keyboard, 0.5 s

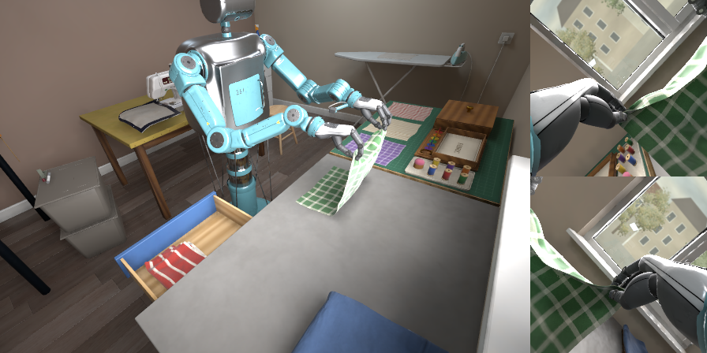R 247 422 672, 45 82 -36, 72 -57 -40, 0, tips 18 44 122, 24 59 124, 4 58 125. L 407 428 874, 45 82 -35, -55 57 61, 0, tips 17 -47 123, 22 -60 126, 5 -56 123. Base. Camera 1461, -4 58 81, 100 7 0

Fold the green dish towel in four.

R> d29 f35 s22 k1 l1 L> d29 f35 s23 k1 l1
